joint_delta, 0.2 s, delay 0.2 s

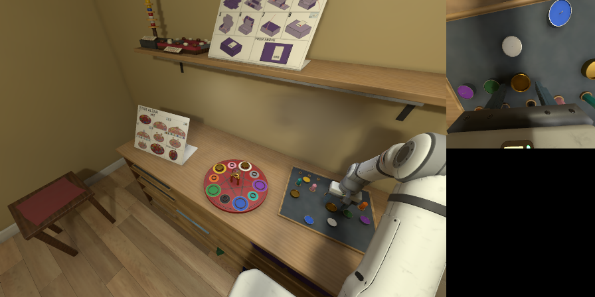R joints 3 43 99 0 37 -3, 619 -26 47, 1 0 -100, -1 100 0, 62. Torso joints 483. Base. Camera -6 197 743, 63 42 -65, 55 -83 0

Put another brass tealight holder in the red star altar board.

R500504501500495500500 B500500500
